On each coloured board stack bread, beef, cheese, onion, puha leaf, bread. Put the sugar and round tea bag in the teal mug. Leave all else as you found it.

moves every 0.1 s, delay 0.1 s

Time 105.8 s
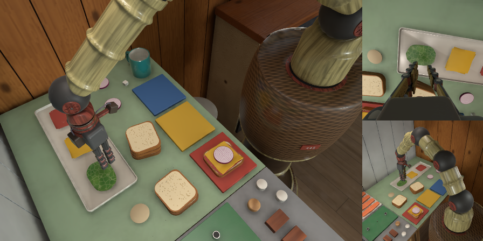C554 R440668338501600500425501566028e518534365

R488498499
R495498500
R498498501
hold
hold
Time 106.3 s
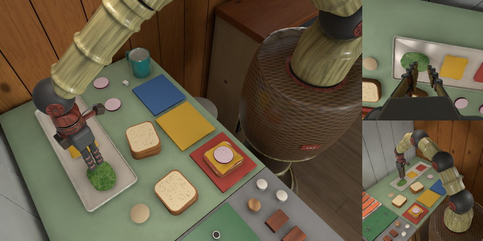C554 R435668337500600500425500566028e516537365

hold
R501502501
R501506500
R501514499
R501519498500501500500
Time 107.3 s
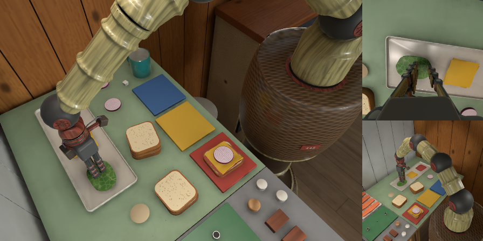C554 R435680336500600500425500566027e513545364

hold
R501501501
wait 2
R502500501500500500490
R502500500500500500490
R502500500500500501490
hold
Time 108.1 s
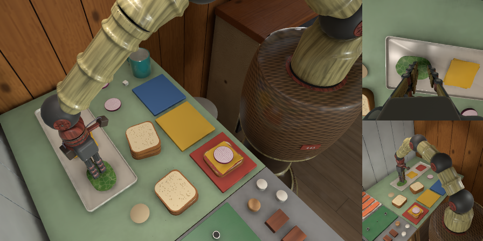C554 R435680336500600500425500566027e513545363

R502500501500500500490
R501500502500500500490
R501500502500500500491
R502499501500500500494
hold
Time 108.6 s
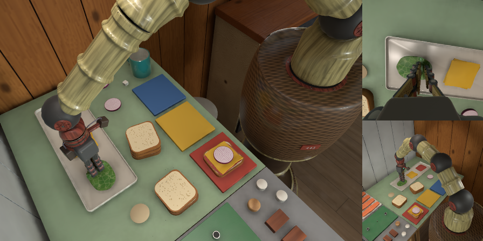C554 R435680336500600500425500566006e513545363

hold
R501498501500500501495
hold
hold
hold
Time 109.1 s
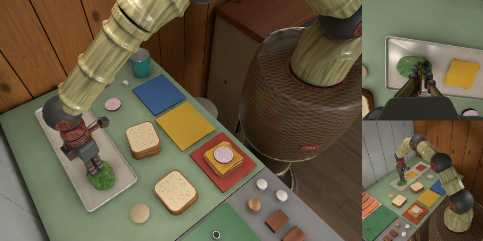C554 R435680336499600500425499566002e513545363

R501494500
R502488500
R504478498
R506469497
R507459497
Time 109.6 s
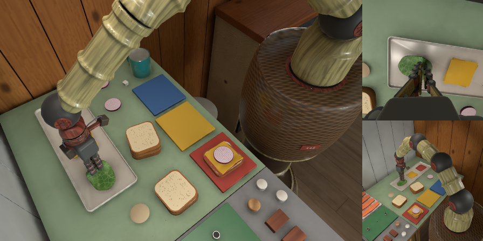C554 R436675335499600500425499566002e516539364

R508453497
R512448498499501499500
R518447500499501498500
R531456502498502497500
R545470503497502496500
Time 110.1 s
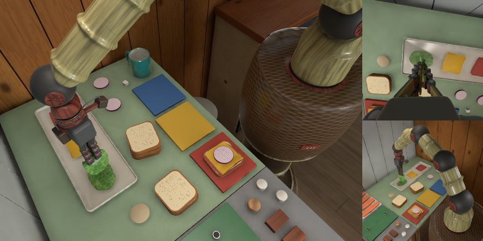C554 R442651334500600499426501567002e526521366

R556486503496503495500
R559493503496503495500
R560499503496503495500
R560499503496503495500
R560500504495503495500
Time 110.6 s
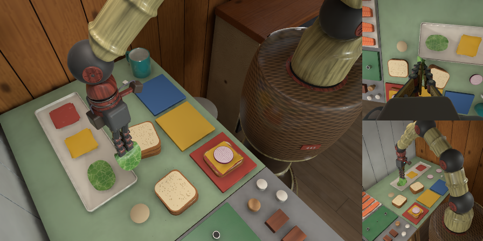C554 R469646335506600492430510570002e541507370

R560499504495503495500
R561499504496503495500
R561499503496503495500
R560500503496503495500
R560502503495502495500
